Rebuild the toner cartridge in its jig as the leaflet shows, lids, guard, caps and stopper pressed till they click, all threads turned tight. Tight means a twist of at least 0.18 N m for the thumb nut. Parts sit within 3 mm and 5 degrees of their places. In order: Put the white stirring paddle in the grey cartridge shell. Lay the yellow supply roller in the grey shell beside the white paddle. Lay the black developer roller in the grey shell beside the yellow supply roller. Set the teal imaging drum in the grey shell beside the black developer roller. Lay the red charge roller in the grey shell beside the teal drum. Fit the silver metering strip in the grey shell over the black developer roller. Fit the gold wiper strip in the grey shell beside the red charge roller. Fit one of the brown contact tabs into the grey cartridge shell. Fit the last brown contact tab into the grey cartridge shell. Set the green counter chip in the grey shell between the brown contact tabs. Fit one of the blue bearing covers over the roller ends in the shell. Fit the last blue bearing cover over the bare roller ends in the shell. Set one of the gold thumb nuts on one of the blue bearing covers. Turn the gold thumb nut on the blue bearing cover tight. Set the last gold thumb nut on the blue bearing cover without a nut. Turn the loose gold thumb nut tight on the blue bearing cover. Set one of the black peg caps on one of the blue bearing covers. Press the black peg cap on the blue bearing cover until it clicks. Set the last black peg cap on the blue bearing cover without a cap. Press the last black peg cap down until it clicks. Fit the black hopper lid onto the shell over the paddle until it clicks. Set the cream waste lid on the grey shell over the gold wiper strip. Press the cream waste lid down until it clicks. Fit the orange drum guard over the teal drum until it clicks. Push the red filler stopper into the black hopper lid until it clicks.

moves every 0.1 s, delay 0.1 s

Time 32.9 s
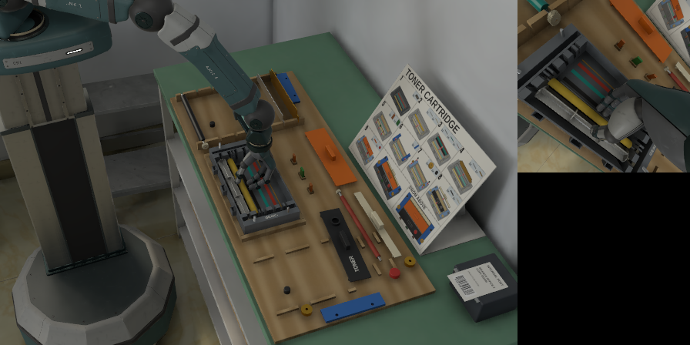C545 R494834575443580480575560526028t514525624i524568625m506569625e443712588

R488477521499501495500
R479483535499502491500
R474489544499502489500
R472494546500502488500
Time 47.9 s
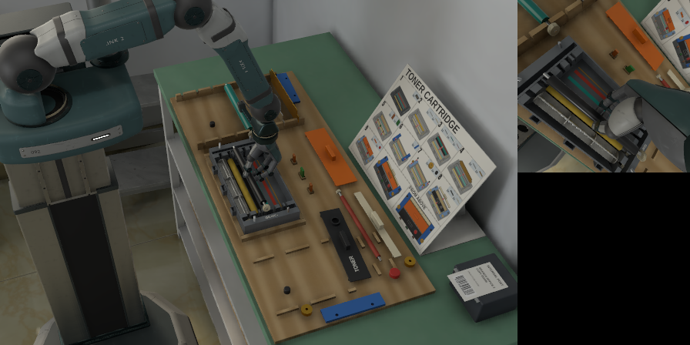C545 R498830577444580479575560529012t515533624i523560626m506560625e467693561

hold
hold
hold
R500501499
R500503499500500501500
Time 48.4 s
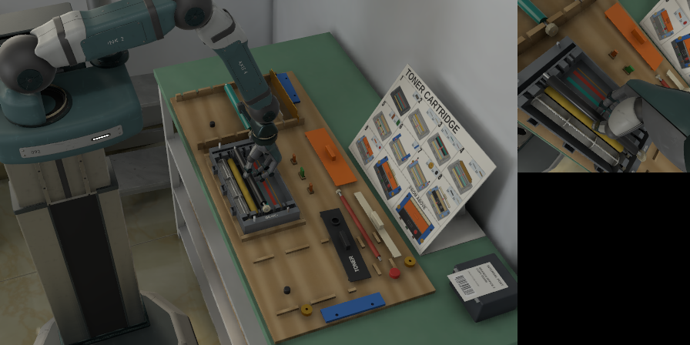C545 R498831577445581480576558528012t515533624i523560626m506560625e467693561

R500505500
R500505500
R500505500
R500506500t502525490
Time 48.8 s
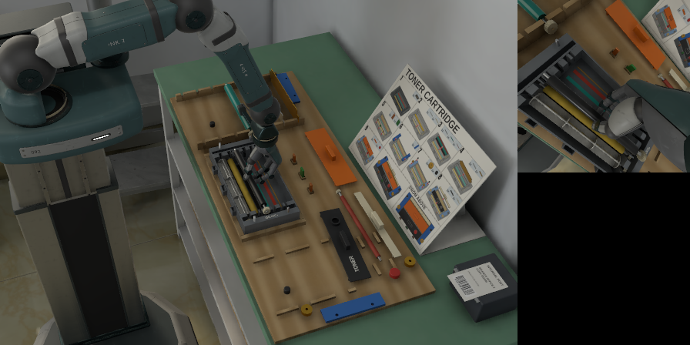C545 R498833577445581479576559528012t515533624i523560626m506560625e468695561

R500506500
R500505500
R500505500
R500505500
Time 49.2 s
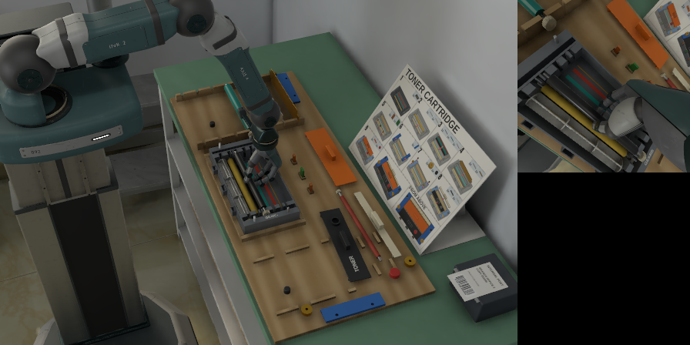C545 R498836577445581479576559528012t515533624i523560626m506560625e468698561

R500505500
R500505500
R500504500
hold
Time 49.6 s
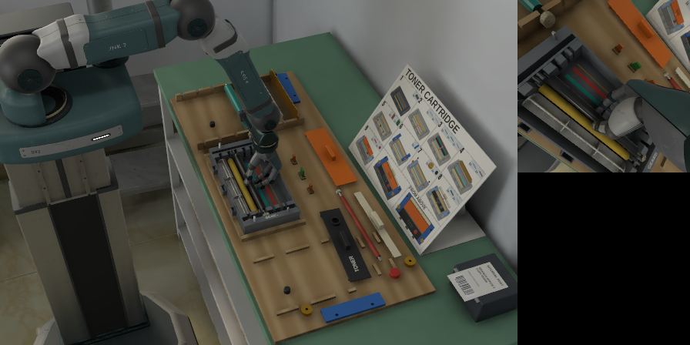C545 R498838577445581479576559528012t515533624i523560626m506560625e468700561

hold
hold
Rt501513496i499493498m500494498
Rt500499500i500499500m500499500
Rt500498500i500502500m500502500
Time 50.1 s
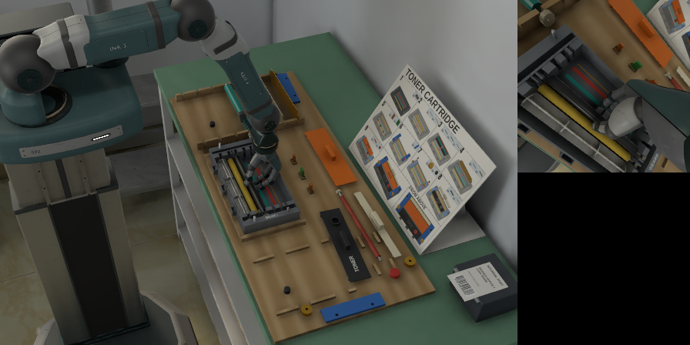C545 R498838577445581479576559528012t515533624i523561626m506561626e468701561

R499500500t500496500i500504500m500504500
Rt500494500i500507500m500507500
Rt500495500i500506499m500506499
Ri500503500m500503500
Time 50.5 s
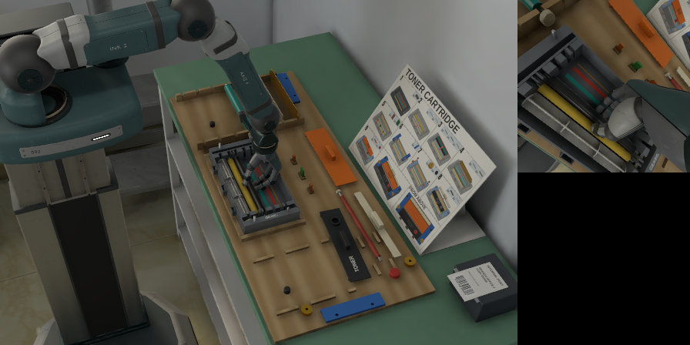C545 R498839577445581479576559528024t514527624i523566626m506566626e468701562

hold
Rt501500500
Rm500499500
hold
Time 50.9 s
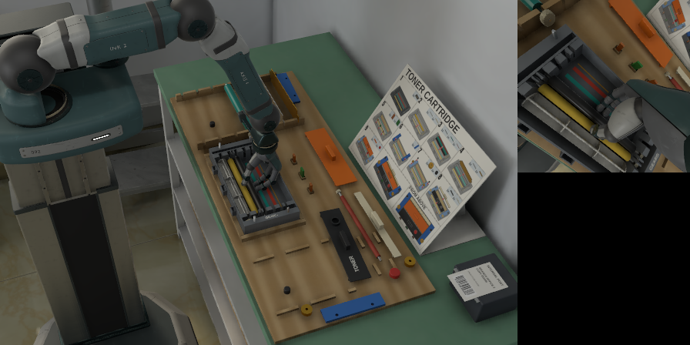C545 R498839577445581479576559528027t515526624i523568626m506568626e468701562

hold
R500495499
R500490500t500495500i501505500m500505500
R501483500500500499500
R503479501501500497500
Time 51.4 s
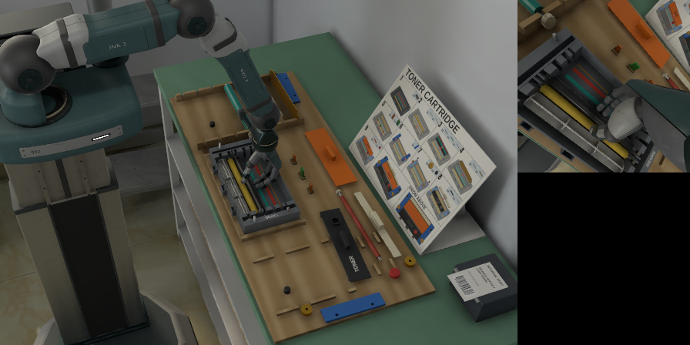C545 R498836577445581479576559528032t515524624i524571626m506570626e468699561

R507481503503500492500m500502500
R511486504505500488500
R513490505505500485500
R513492505506500484500
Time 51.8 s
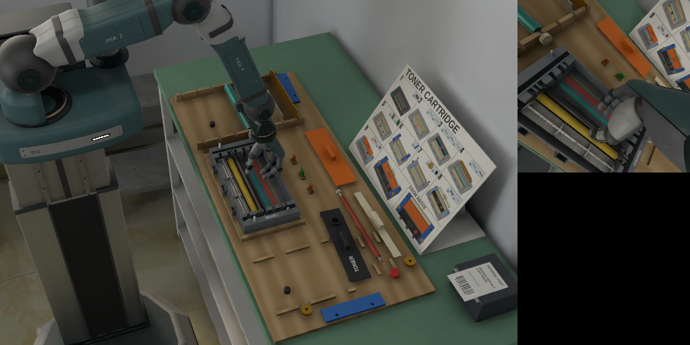C545 R502829578457589484583546531037t515521624i524573626m506573626e467690561

R513493505506500484500
R513494505506500485500
R513494505505500485500
R513494505506500485500
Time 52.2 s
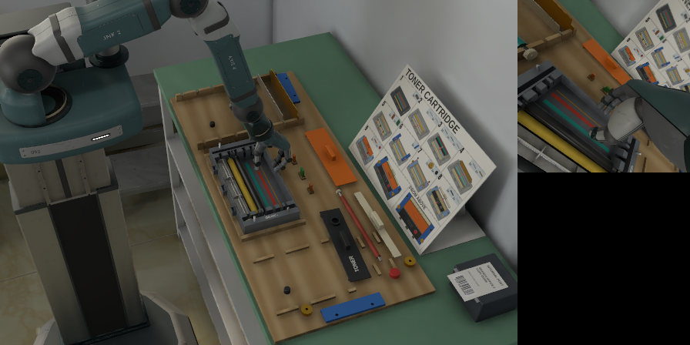C545 R509826581478597492591523534037t515521624i524573626m506573626e466686561

R513495505506500485500
R511496504505500486500
R506498502503500491500
R502499500
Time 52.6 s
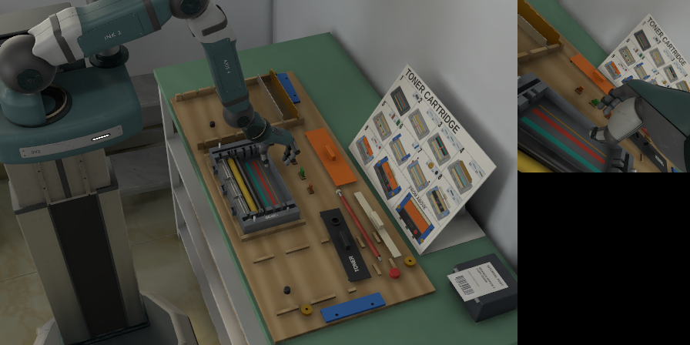C545 R515824583497600499594503535037t515521624i524573626m506573626e466687561

hold
R500500500
hold
B494500500
B484500500
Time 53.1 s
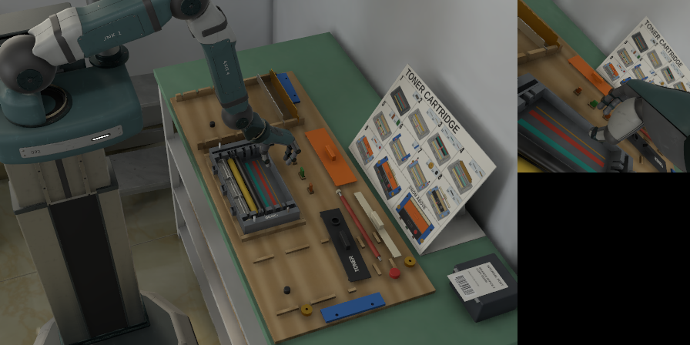C545 R515824583500600500594500535037t515521624i524573626m506573626e466687561

B472500500
B462500500
B453500500
B445500500
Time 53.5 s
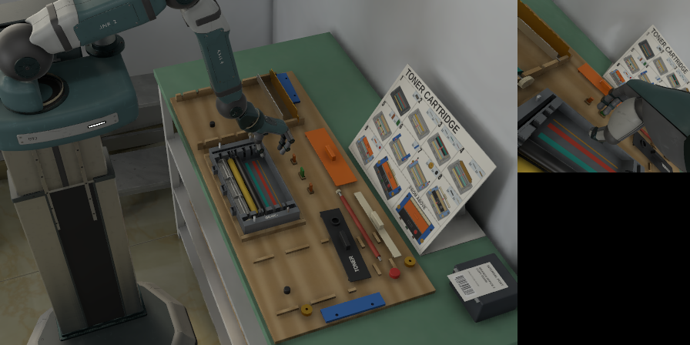C545 R511824596500600500594500535037t515521624i524573626m506573626e462687571

B439500500
B435500500
B433500501
B434500501
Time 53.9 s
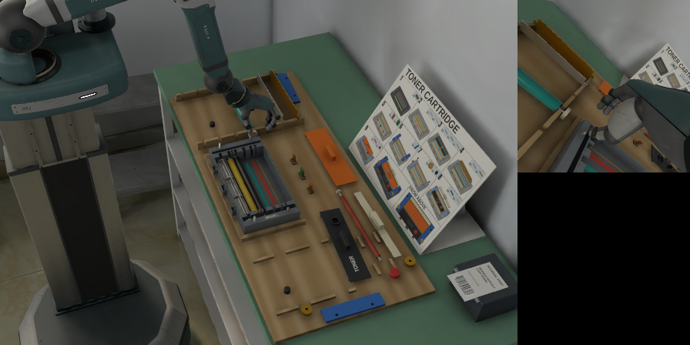C545 R501824621500600500594500535037t515521624i524573626m506573626e453687595

B437500500
B442500500
B448500500
B456500500
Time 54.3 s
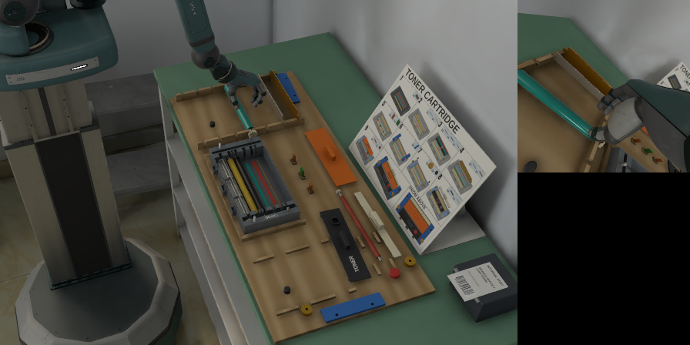C545 R492824646500600500594500535037t515521624i524573626m506573626e444687620

B467500500
B478500500
B489500500
hold
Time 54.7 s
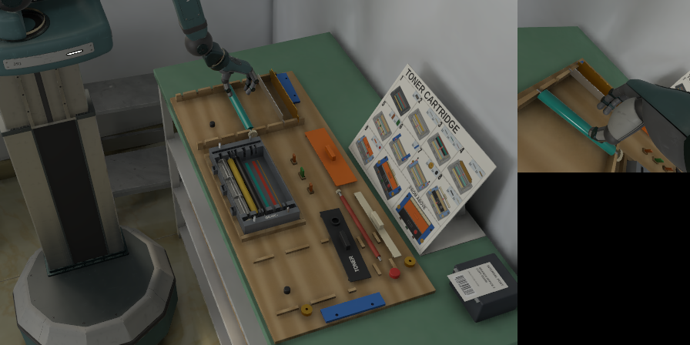C545 R488824658500600500594500535037t515521624i524573626m506573626e439687634

hold
hold
hold
R500519501
